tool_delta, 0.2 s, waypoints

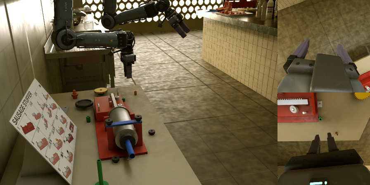R -78 486 1500, 0 100 -1, -36 1 93, 26. L 265 296 1679, 63 77 -15, -35 10 -93, 94. Base. Camera 643, -1 37 93, 100 4 0

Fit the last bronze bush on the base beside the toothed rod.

R465538511500499495500 L500500500500500500500 B500500500
